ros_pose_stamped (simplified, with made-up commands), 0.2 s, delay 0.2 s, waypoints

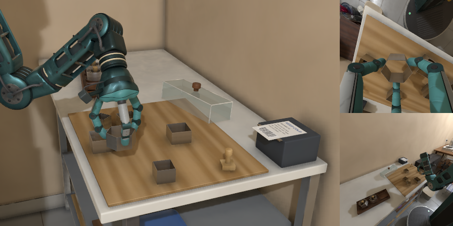R 142 -368 96, 0 -7 -100, 73 68 -5, 58, tips 0 -36 152, 33 19 152, -33 19 152. Camera -629 -808 541, 85 35 -40, 39 -92 2
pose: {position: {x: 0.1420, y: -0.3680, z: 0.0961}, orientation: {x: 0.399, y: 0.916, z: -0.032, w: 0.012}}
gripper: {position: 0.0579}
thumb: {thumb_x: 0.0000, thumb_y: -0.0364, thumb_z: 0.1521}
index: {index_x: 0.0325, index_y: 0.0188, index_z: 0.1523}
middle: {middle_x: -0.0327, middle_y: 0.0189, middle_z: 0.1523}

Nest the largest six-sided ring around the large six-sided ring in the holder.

pose: {position: {x: 0.2195, y: -0.3768, z: 0.1206}, orientation: {x: 0.317, y: 0.948, z: -0.032, w: 0.015}}
gripper: {position: 0.0433}
thumb: {thumb_x: 0.0000, thumb_y: -0.0307, thumb_z: 0.1506}
index: {index_x: 0.0257, index_y: 0.0151, index_z: 0.1505}
middle: {middle_x: -0.0249, middle_y: 0.0141, middle_z: 0.1503}
